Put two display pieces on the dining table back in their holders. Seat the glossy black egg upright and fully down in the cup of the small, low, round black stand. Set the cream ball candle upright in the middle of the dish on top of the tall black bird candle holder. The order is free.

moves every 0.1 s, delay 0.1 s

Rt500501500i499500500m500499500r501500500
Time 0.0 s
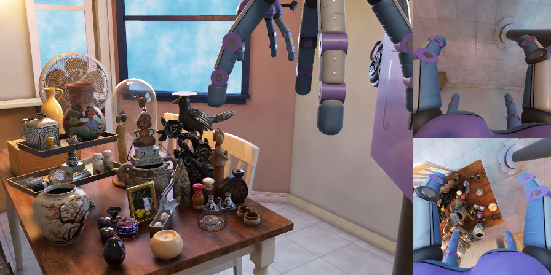C515 R540519567500600500443500418195t500390679i609500679m500609679r391500679 L533519364500600500512500599195t500610679i610500679m500390679r390500679

R495503498497501501500t500512500i488500500m500488500r512500500
R488508496491502503500
R480513494485504505500t500510499i490500499m500490499r510500499
R475516491481506506500t500506499i490500499m500490499r510500499
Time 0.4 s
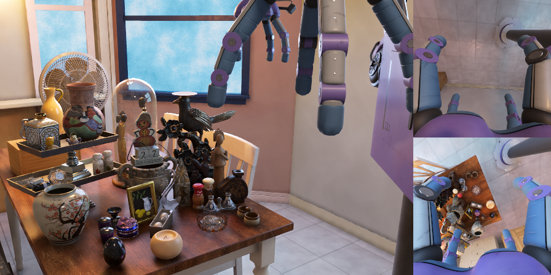C515 R537521565497600491442491419176t500402679i598500679m500598679r402500679 L533519364500600500511500599195t500610679i610500679m500390679r390500679

R472517490479507507500t500505500i489500500m500489500r511500500
R471515491479507507500t500505500i488500500m500488500r512500500
R472514493479508507500t500507500i487500500m500487500r513500500
R471513494479508507500t500508500i488500500m500488500r512500500
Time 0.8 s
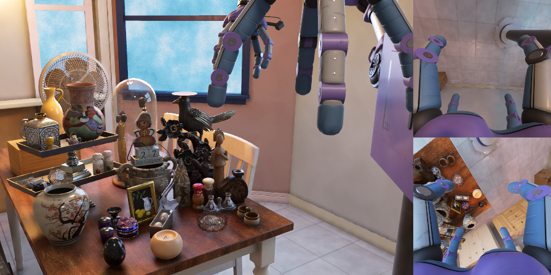C515 R524528560486592463436463433155t500409679i584500679m500584679r416500679 L533519364500600500511500599195t500610679i610500679m500390679r390500679

R471513496478508507500t500509500i488500500m500488500r512500500
R471513498478509507500t500509500i488500500m500488500r512500500
R471514498479509507500t500509500i488500500m500488500r512500500
R471514499479508507500t500509500i488500500m500488500r512500500
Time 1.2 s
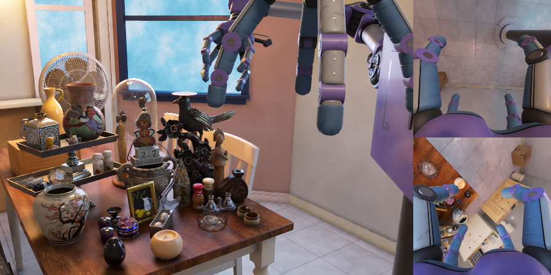C515 R511533558472573438434438457129t500421679i569500679m500569679r431500679 L533519364500600500511500599195t500610679i610500679m500390679r390500679

R471514499479508506500t500509500i488500500m500488500r512500500
R471515499479508506500t500511500i495500500m500495500r505500500
R472515496479508507500t500512500i496500500m500496500r504500500
R472516495479509507500t500512500
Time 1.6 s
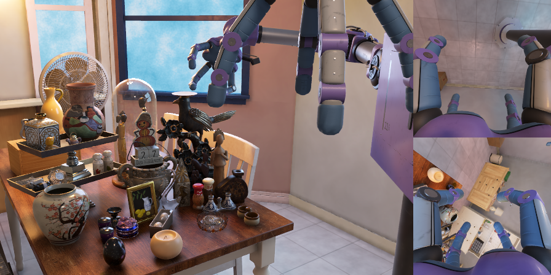C515 R499539556459548423436424487105t500434679i558500679m500558679r442500679 L533519364500600500511500599195t500610679i610500679m500390679r390500679

R472516493479509507500t500503500i493500499m500493499r507500499
R474516490479509507500t500511498i479500495m500479495r521500495
R475515488479509507500t500505499i494500499m500494499r506500499
R477514488479510507500t500501501i507500502m500507502r493500502
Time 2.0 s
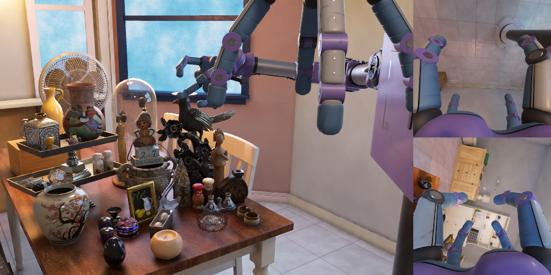C515 R487544552445518418445419520079t500446678i545500676m500545676r455500676 L533519364500600500512500599195t500610679i610500679m500390679r390500679

R478513487479510507500i512500503m500512503r488500503
R481512487480511506500t500498501
R483510488480512505500
R485509490481513504500
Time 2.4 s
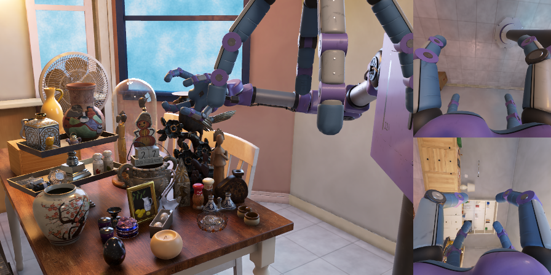C515 R478549547433488427457426552091t500444679i555500679m500555679r445500679 L533519364500600500512500599195t500610679i610500679m500390679r390500679

R486508491481514503500
R487508492482515501500
R488509494482516500500
R489509496483516498500
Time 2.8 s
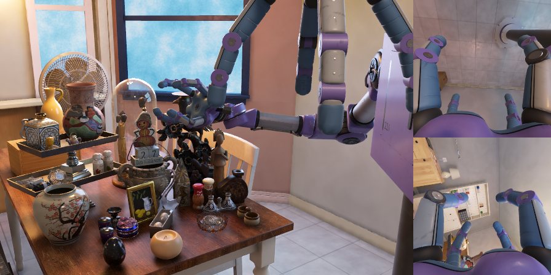C515 R472551545421468449473443578092t500444679i555500679m500555679r445500679 L533519364500600500512500599195t500610679i610500679m500390679r390500679

R490511498484516495500
R490513498484516492500
R491516498485515490500
R491518498486514488500
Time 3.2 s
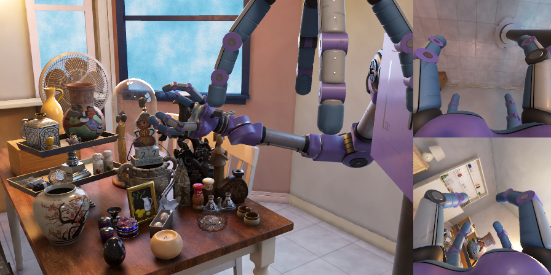C515 R466557545409466478490466594092t500444679i555500679m500555679r445500679 L533519364500600500511500599195t500610679i610500679m500390679r390500679

R491520497487513486500
R490521495488511484500
R490523494489509483500
R490524492489508482500
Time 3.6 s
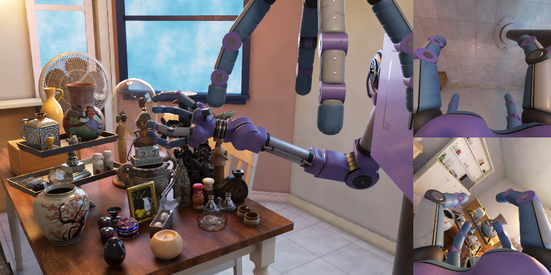C515 R462566544401484500502485599092t500444679i555500679m500555679r445500679 L533519364500600500512500599195t500610679i610500679m500390679r390500679

R489526490489507481500
R488527488489506480500
R486528486489505479500
R485529483489504479500
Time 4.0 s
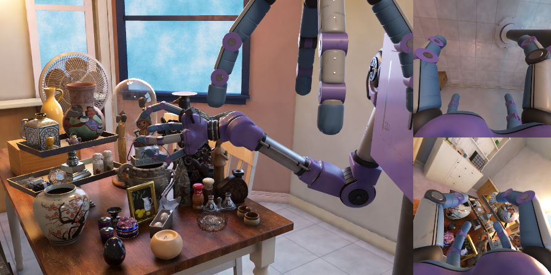C515 R457578540401512510510500599092t500444679i555500679m500555679r445500679 L533519364500600500512500599195t500610679i610500679m500390679r390500679

R484530480489503479500
R483532479489502479500
R483534477490502480500
R483536475490503480500
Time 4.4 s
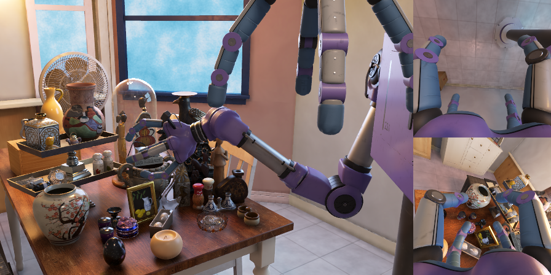C515 R450593531410543509516512598092t500444679i555500679m500555679r445500679 L533519364500600500512500599195t500610679i610500679m500390679r390500679

R483539474490503479500
R484542474490503479500
R487545474490504479500
R491548476491505480500
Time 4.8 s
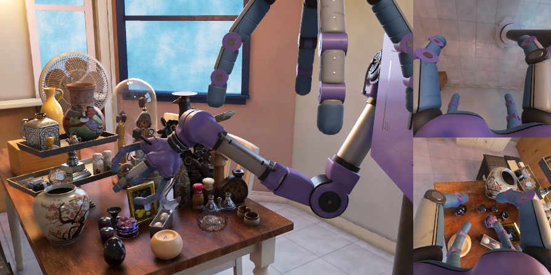C515 R444611519427568505525520595092t500444679i555500679m500555679r445500679 L533519364500600500512500599195t500610679i610500679m500390679r390500679

R494547479493505481500
R497545482494505483500
R500537486495505486500
R502528489497504489500
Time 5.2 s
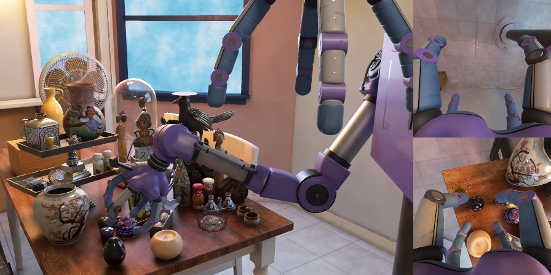C515 R443632510449586502538521590092t500444679i555500679m500555679r445500679 L533519364500600500512500599195t500610679i610500679m500390679r390500679

R502518493498502492500
R502511496499501496500
R501505499499501498500
R500502499
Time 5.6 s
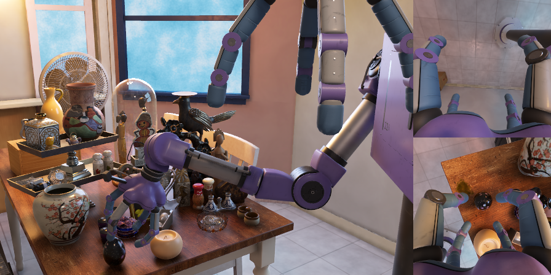C515 R444639508457590501543519588092t500444679i555500679m500555679r445500679 L533519364500600500511500599195t500610679i610500679m500390679r390500679

R499501500
hold
hold
hold
R497507500
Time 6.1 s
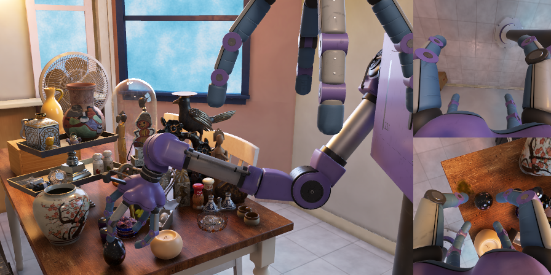C515 R444640508458591501544519588092t500444679i555500679m500555679r445500679 L533519364500600500511500599195t500610679i610500679m500390679r390500679

R493515501500500501500
R490521502
R489524502500500502500
R488525501
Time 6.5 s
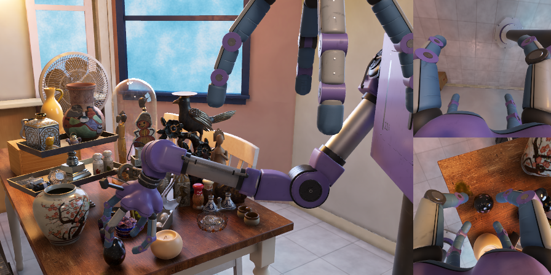C515 R441645508457590501544520588092t500444679i555500679m500555679r445500679 L533519364500600500512500599195t500610679i610500679m500390679r390500679

R489524501
R492517501
R495510501
R498504500
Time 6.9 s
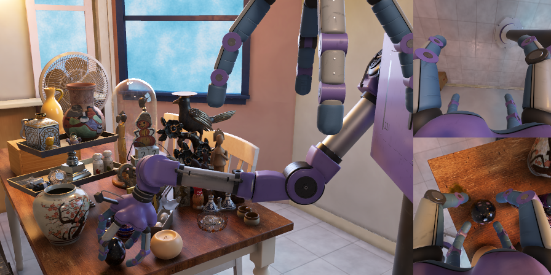C515 R437655508456590501543520588092t500444679i555500679m500555679r445500679 L533519364500600500512500599195t500610679i610500679m500390679r390500679

hold
hold
hold
Rt500506500i494500500m500494500r506500500
hold
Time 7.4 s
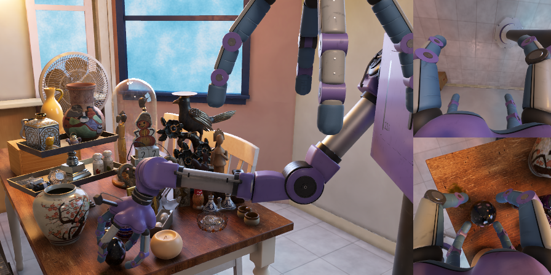C515 R436656508456590501543520588092t500444679i555500679m500555679r445500679 L533519364500600500511500599195t500610679i610500679m500390679r390500679

Rt500506500i494500500m500494500r506500500
Rt500506500i494500500m500494500r506500500
Rt500506500i494500500m500494500r506500500
Rt500506500i494500500m500494500r506500500
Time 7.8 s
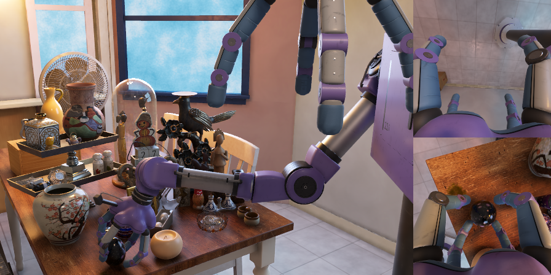C515 R436656508456590501543520588077t500452679i548500679m500548679r452500679 L533519364500600500511500599195t500610679i610500679m500390679r390500679

Rt500506500i494500500m500494500r506500500
Rt500506500i494500500m500494500r506500500
Rt500506500i494500500m500494500r506500500
Rt500502499i496500499m500496499r504500499
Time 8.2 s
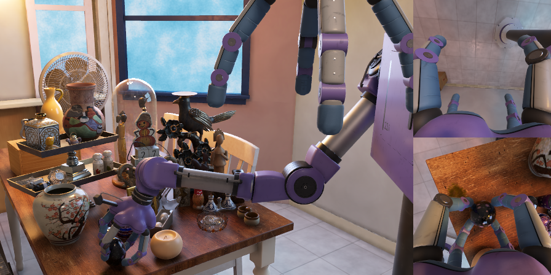C515 R436656508456590501543520588062t500460679i542500679m500542679r458500679 L533519364500600500511500599195t500610679i610500679m500390679r390500679

Rt500506497i490500496m500490496r510500496
Rt500511495i483500493m500483493r517500493
Rt500513495i481500492m500481492r519500492
hold
Ri482500493
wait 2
R499488501
R499475501
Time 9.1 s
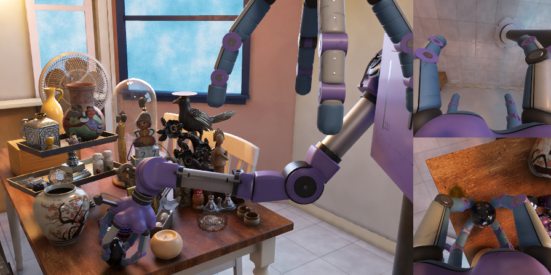C515 R436656508456590501543520588059t500461679i540500679m500540679r460500679 L533519364500600500511500599195t500610679i610500679m500390679r390500679

R500460502
R501452505
R500448514500502499500
R500452523500503499500
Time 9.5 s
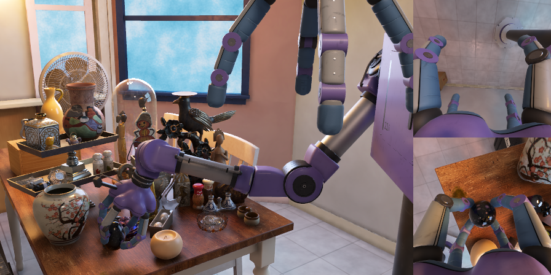C515 R436641510455590501543520588059t500461679i540500679m500540679r460500679 L533519364500600500511500599195t500610679i610500679m500390679r390500679

R500460534500503500500
R500469543500503500500
R500477549500503499500
R500485552500503499500
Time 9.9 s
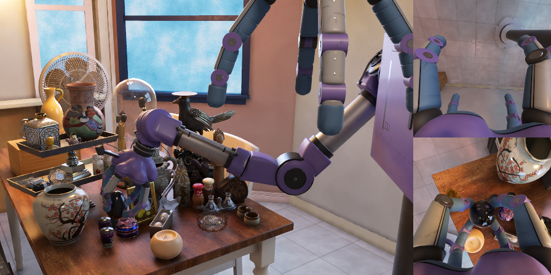C515 R436623523456590503547520586059t500461679i540500679m500540679r460500679 L533519364500600500511500599195t500610679i610500679m500390679r390500679

R501490553500503500500
R501492554500503500500
R501492554500504500500
R501492553500504500500
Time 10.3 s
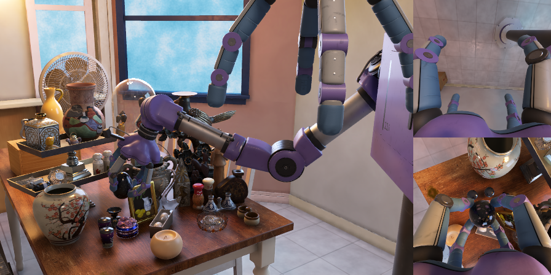C515 R436618546457590505551520584059t500461679i540500679m500540679r460500679 L533519364500600500511500599195t500610679i610500679m500390679r390500679

R501492549501503500500
R500493543501503500500
R500495534
R501496525500501501500
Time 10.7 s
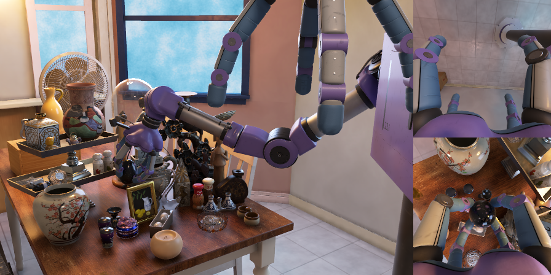C515 R436615567457590507555520581059t500461679i540500679m500540679r460500679 L533519364500600500511500599195t500610679i610500679m500390679r390500679

R501498515500501501500
R500498507
R500499503
R500499502
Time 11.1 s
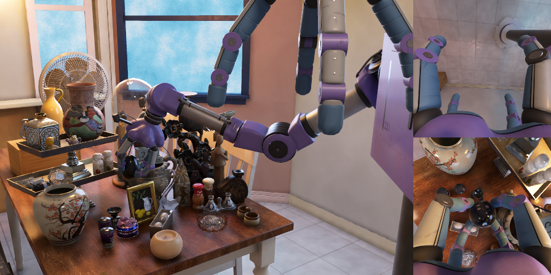C515 R436614575457590508556520580059t500461679i540500679m500540679r460500679 L533519364500600500511500599195t500610679i610500679m500390679r390500679

hold
R500500500
hold
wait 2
R490501498500501500500
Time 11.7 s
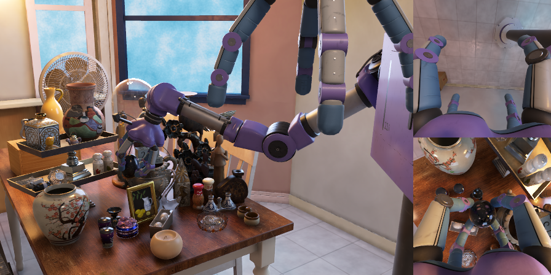C515 R436614575457590508556520580059t500461679i540500679m500540679r460500679 L533519364500600500511500599195t500610679i610500679m500390679r390500679

R478503496500502500500
R468507494500503500500
R465512494500504500500
R473523496501503500500
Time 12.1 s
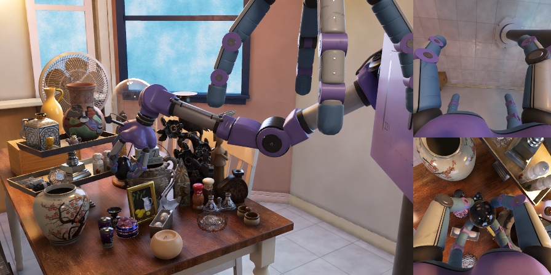C515 R428616574457590509558520579059t500461679i540500679m500540679r460500679 L533519364500600500511500599195t500610679i610500679m500390679r390500679

R484534498501502500500
R494541500
R498540502
R500535502
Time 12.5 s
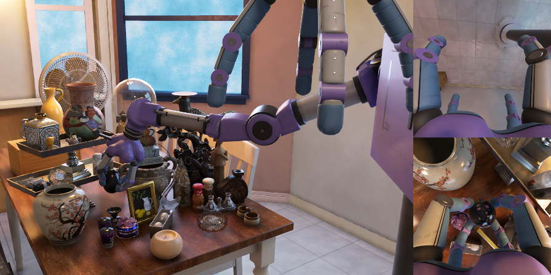C515 R420629573459590510561519577059t500461679i540500679m500540679r460500679 L533519364500600500512500599195t500610679i610500679m500390679r390500679

R500528502
R500521501
R500514501
R500507500
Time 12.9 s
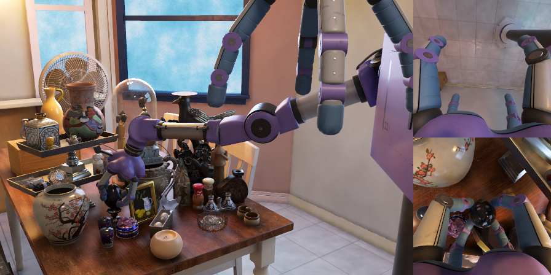C515 R420642574458590510561520577059t500461679i540500679m500540679r460500679 L533519364500600500511500599195t500610679i610500679m500390679r390500679

R500502500
hold
hold
hold
R500502500
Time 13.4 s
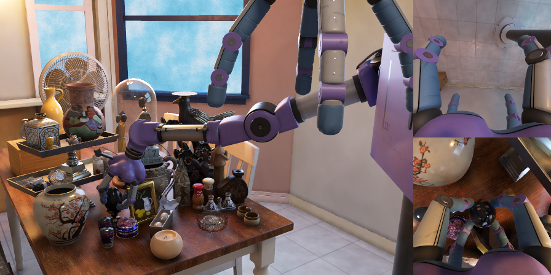C515 R420644574458590510561520577059t500461679i540500679m500540679r460500679 L533519364500600500511500599195t500610679i610500679m500390679r390500679

R500504500
R500505500
R500506500
R500506500r517501493
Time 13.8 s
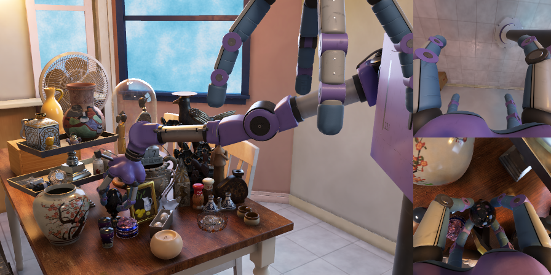C515 R420645574458590511561520577059t500461679i540500679m500540679r461500679 L533519364500600500512500599195t500610679i610500679m500390679r390500679

R500500500
hold
hold
hold
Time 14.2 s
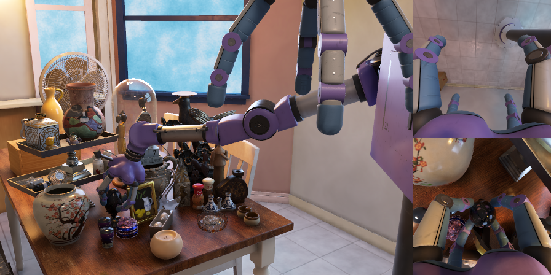C515 R420645574458590510561520577059t500461679i540500679m500540679r461500679 L533519364500600500511500599195t500610679i610500679m500390679r390500679

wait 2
Rt500508497i489500496m500488496r511501496
Rt500502499i497500499m500497499r503500499
Rt500498500i501500500m500501500r499500500
Rt500496500i503500500m500503500r497500500
Ri503500500r497500500
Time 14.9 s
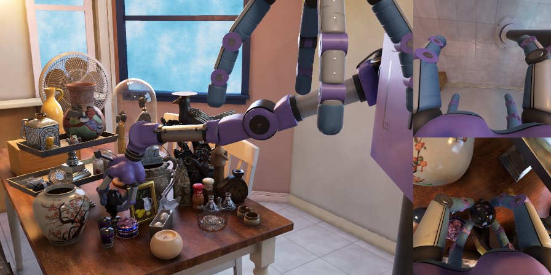C515 R420645574458590510561520577062t500460679i541500679m500541679r459500679 L533519364500600500511500599195t500610679i610500679m500390679r390500679

hold
R501500500t500499500i501500500r499500500
Rm500501500
hold
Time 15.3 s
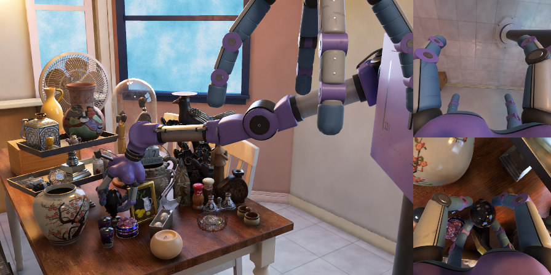C515 R420645574458590510561520577067t500457679i544500679m500543679r456500679 L533519364500600500511500599195t500610679i610500679m500390679r390500679

hold
R501492500t500492500i508500500m500508500r492500500
R503482500t500480500i520500500m500520500r480500500
R503467500t500477500i523500500m500523500r477500500
